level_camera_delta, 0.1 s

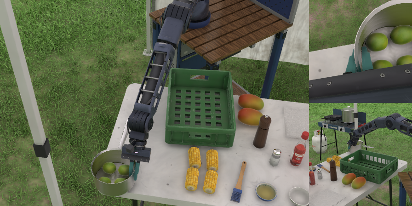R -74 1353 995, -13 81 -58, -99 -6 15, 9. Camera 1408, 1 69 72, 100 -1 0

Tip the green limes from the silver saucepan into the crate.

R499464500500500501491
